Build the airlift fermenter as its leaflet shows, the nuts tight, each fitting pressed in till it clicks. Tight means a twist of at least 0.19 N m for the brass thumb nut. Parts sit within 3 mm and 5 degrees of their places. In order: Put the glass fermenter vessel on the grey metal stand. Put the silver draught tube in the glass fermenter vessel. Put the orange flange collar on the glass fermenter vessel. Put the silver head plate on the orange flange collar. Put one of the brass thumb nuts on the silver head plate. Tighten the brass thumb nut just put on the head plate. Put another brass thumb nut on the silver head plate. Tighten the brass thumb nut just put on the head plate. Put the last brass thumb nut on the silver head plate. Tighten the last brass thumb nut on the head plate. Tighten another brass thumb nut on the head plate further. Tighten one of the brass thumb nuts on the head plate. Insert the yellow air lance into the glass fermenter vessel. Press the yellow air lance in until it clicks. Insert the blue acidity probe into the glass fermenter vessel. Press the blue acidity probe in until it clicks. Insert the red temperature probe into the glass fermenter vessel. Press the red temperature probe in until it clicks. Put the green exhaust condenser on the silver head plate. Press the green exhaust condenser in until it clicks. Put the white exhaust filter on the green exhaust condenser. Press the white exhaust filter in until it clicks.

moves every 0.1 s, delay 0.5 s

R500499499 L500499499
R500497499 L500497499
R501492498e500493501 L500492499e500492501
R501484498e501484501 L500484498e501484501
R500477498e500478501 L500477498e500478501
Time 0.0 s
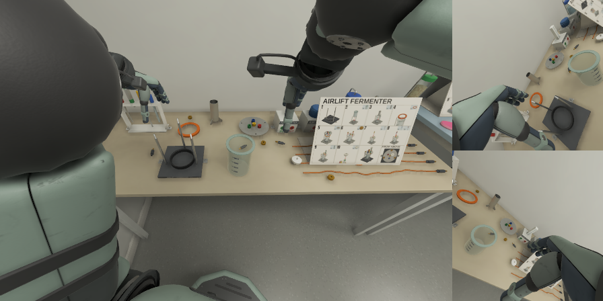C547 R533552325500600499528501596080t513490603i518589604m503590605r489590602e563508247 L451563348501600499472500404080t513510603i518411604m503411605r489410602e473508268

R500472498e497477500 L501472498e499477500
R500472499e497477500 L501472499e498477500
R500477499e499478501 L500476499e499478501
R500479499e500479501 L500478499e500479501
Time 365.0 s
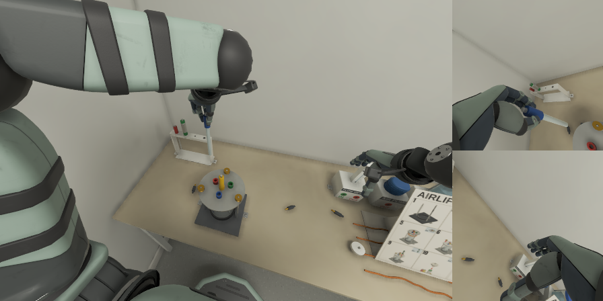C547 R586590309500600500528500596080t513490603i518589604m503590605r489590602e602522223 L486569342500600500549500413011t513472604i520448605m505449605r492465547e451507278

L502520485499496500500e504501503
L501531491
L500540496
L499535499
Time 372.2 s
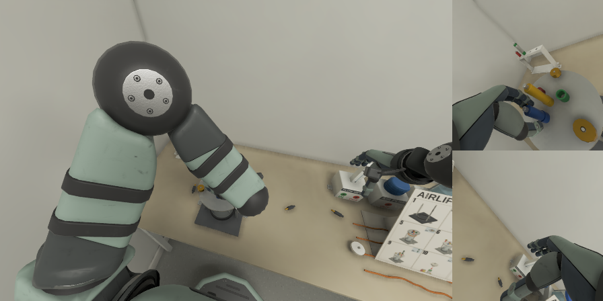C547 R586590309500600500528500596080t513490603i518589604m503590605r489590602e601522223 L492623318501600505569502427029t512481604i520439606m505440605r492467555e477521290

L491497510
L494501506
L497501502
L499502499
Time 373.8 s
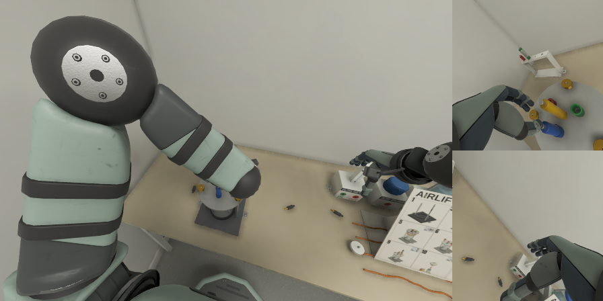C547 R586590309500600500528500596080t513490603i518589604m503590605r489590602e601522224 L488615324503600505569502428026t513479604i520439606m505440605r492467555e469516290

L493467509501503501500t500504500m500498500
L486461518501505501500t500500499
L477473531500509501500t500498499
L472490541499511500500
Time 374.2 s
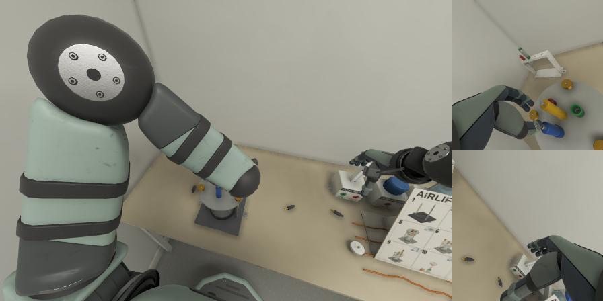C547 R586590309500600500528500596080t513490603i518589604m503590605r489590602e601522224 L488615324503600504569501428027t513480605i520439606m505440605r492467555e469516289

L469500548499512500500
L469501548500513500500t500499500e465511519
L470500546500513501500e465512518
L470499544500513501500e468513516
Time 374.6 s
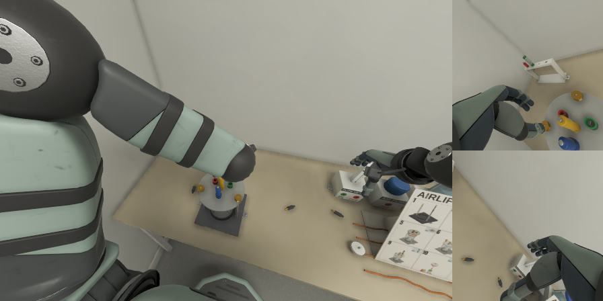C547 R586589309500600500528500596080t513490603i518589604m503590605r489590602e601522223 L485603329502600504565502424033t512485605i520439606m505438605r492467555e461511284

L470499545500513501500
L470500546500512500500
L470500546500512500500
L470500546500513501500
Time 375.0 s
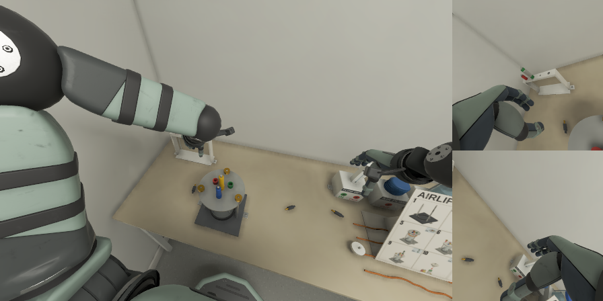C547 R586590309500600500528500596080t513490603i518589604m503590605r489590602e602522222 L473602348502600503550501414032t512483604i520438606m505438605r492467555e447513288

L470499546500513501500
L471499545500513501500
L471499545500513501500
L471501545500513501500
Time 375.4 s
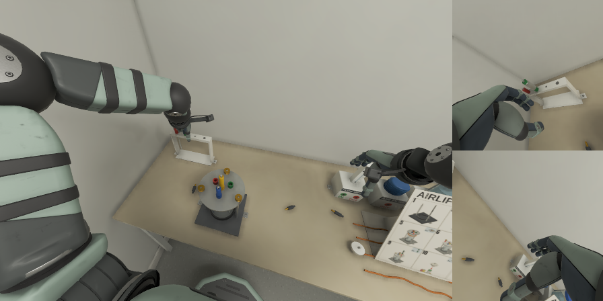C547 R586590309500600500528500596080t513490603i518589604m503590605r489590602e602522223 L461602368502600501534501406032t513483604i520438606m505438605r492467555e435519295

L472507544500513501500
L475515540500513501500
L481527530500509500500
L488534518
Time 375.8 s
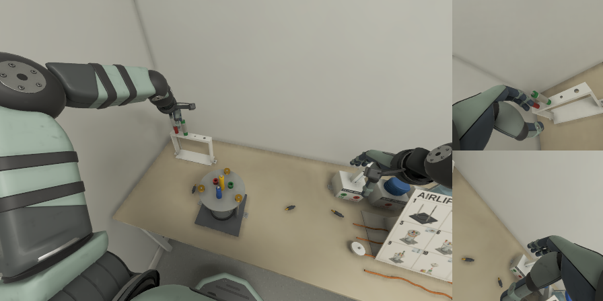C547 R586590309500600500528500596080t513490603i518589604m503590605r489590602e602522222 L449602387501600500516500401032t513483604i520438606m505438605r492467555e429526301

L495530507
L499520500
L501508498
L501502498
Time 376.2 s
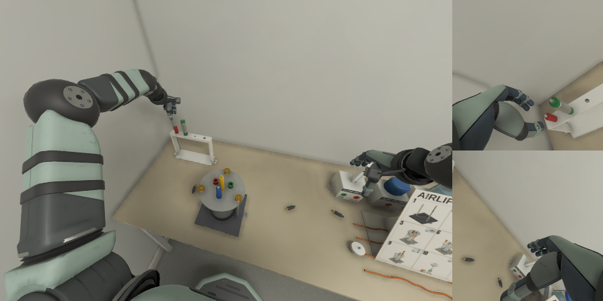C547 R586590309500600500528500596080t513490603i518589604m503590605r489590602e602522222 L437609406500600499497499400032t513483604i520438606m505438605r492467555e430542312

hold
hold
hold
hold
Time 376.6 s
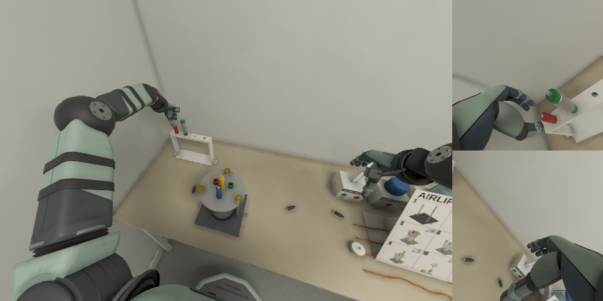C547 R586590308500600500528500596080t513490603i518589604m503590605r489590602e602522222 L436619408500600499497499400032t513483604i520438606m505438605r492467555e430548315

hold
hold
hold
L501499498
hold
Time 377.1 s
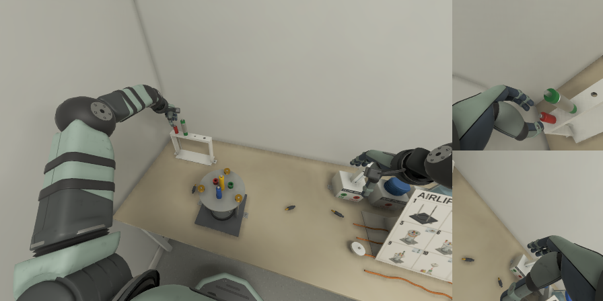C547 R586590308500600500528500596080t513490603i518589604m503590605r489590602e602522222 L436619408500600499497499400032t513483604i520438606m505438605r492467555e430548315

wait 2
L501507497
L501516497
L500521497
L499519498
L500516498
L500512499
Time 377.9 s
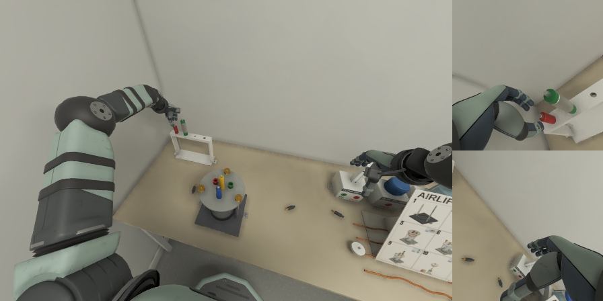C547 R586590308500600500528500596080t513490603i518589604m503590605r489590602e602522222 L436619408500600500497500400032t513483604i520438606m505438605r492467555e430548315

L500507499
hold
hold
Lt500498500i500503500m500502500
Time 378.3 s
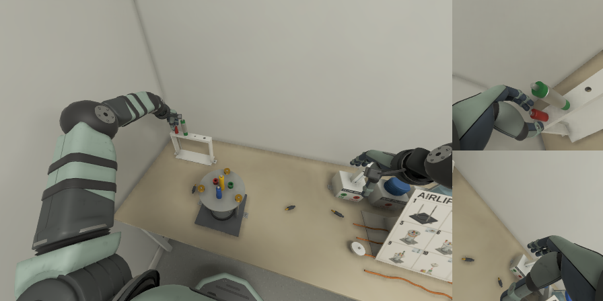C547 R586590308500600500528500596080t513490603i518589604m503590605r489590602e602522222 L436626408500600499497499400032t513483604i520438606m505438605r492467555e430551316

Lt500495500i500507500m500506500
Lt500492500i500510500m500509500
Lt500490500i500507500m500506500
Lt500496500i500506500m500506500
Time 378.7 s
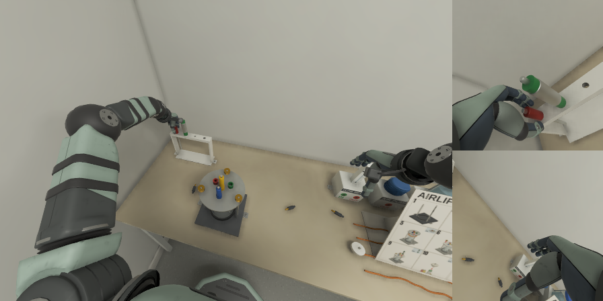C547 R586590308500600500528500596080t513490603i518589604m503590605r489590602e602522222 L436630408500600499497499400032t513483604i520438606m505438605r492467555e430554317

Lt500496500m500505500
L500499498t500498499i500504499m500502499
Lt501492497i499505498m500502498r500499499
Lt501487495i499507497m500504497r500500497
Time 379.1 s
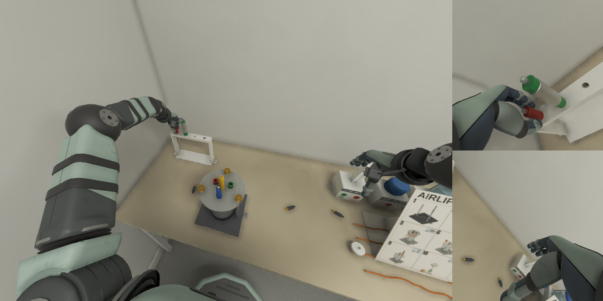C547 R586590308500600500528500596080t513490603i518589604m503590605r489590602e602522222 L436630408500600499497499400018t513477605i520446606m505445606r492467555e430554317

Lm500505498
Lt501488497i499507498r500500498
Lr500500498
Lm499506498r500500498
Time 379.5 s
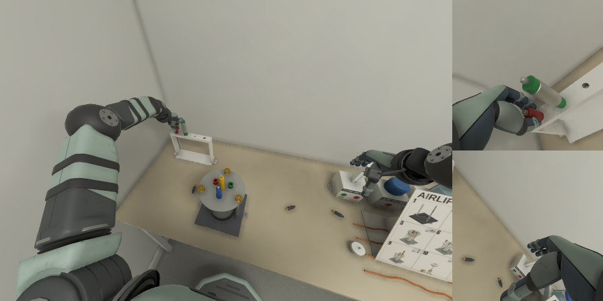C547 R586590308500600500528500596080t513490603i518589604m503590605r489590602e602522222 L436630408500600500497500400013t513474605i520449606m505448606r492467555e430554317

Lr500500498
hold
L500496499t502489496i498507497r500500498
L500484499
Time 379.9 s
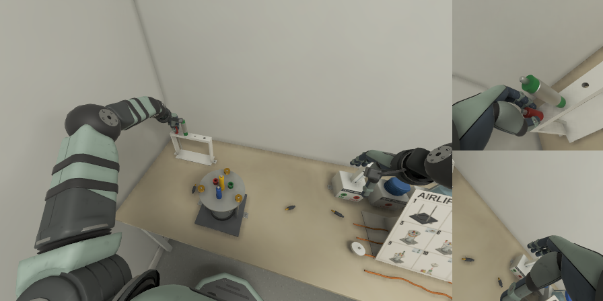C547 R586590308500600500528500596080t513490603i518589604m503590605r489590602e602522222 L436630408500600499497499400011t512472604i520449606m506448605r492466552e430554317

L500468498
L501452498i499507498r500499499
L500444498
L500440498
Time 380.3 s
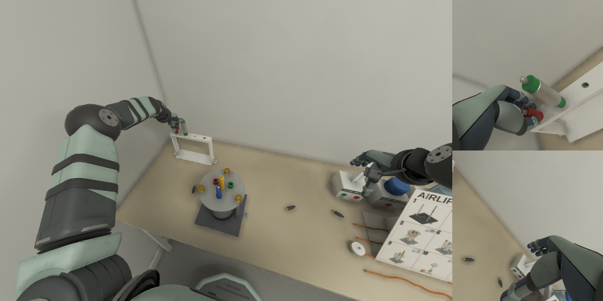C547 R586590308500600500528500596080t513490603i518589604m503590605r489590602e602522222 L436630408500600499497499400010t513472604i520450606m505448605r492466550e430554317

L501442498
L503452494r500499499
L507465489500501500500
L512478481500502500500
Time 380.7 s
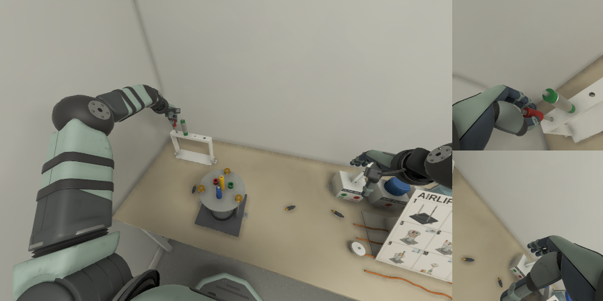C547 R586590308500600500528500596080t513490603i518589604m503590605r489590602e602522222 L436613408500600500497500400010t513472604i520450605m505448605r492465548e430545314

L517488473500502501500
L522493465500503500500e488478478
L527493458500504500500e486478476
L531493454500505500500
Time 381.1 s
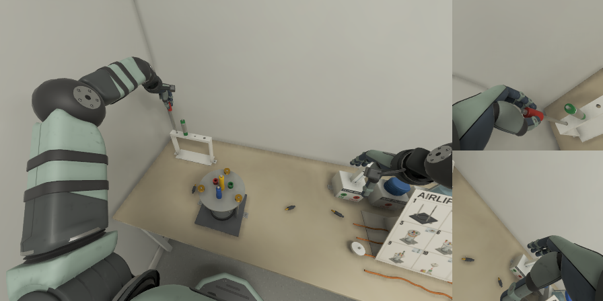C547 R586590308500600500528500596080t513490603i518589604m503590605r489590602e602522222 L437594407500600500497500400010t513472604i520450606m505448605r492465548e432538311

L533493452500505500500
L533494451499505500500
L533493451499505500500
L532493452499505500500
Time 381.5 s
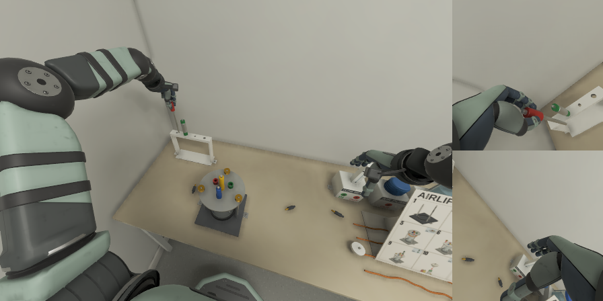C547 R586590308500600500528500596080t513490603i518589604m503590605r489590602e602522222 L445589395500600500493500400010t513472604i520450606m505448605r492464547e429528303

L532493452499505500500
L533494451500505500500
L533496451500504500500e502490481
L532497452499504500500e497496489
